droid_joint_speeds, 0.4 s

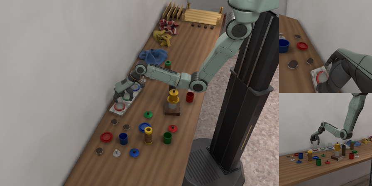R joints 36 14 91 15 -71 -24, 588 -284 972, 0 0 -100, 98 -21 1, 46, tips 20 11 149, 20 100 150, 8 52 88, -13 49 78. Torso joints 821. Base. Camera 902 842 2180, -25 -67 -70, -93 38 -3

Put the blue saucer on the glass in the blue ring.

[-0.38, -0.54, 0.60, -0.22, 0.02, 0.39, 0.60, 0.000, 0.000, 0.000, 0.000, 0.000, 0.000, 0.000, 0.001, 0.003, 0.000, 0.000, 0.002, 0.000, 0.000, 0.000, 0.000]
